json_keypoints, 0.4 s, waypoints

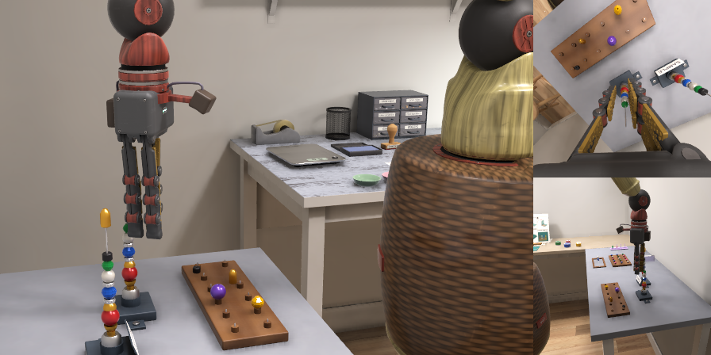R 546 224 138, 0 0 -100, 16 99 0, 22. Camera 357 1159 449, 3 -97 -26, -100 -3 1
{"arm": {"points": [546.0, 224.9, 257.7, 542.5, 203.6, 137.8, 549.1, 245.1, 137.6]}}

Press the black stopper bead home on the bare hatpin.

{"arm": {"points": [499.0, 168.6, 229.7, 484.8, 153.9, 109.9, 512.1, 181.8, 109.6]}}
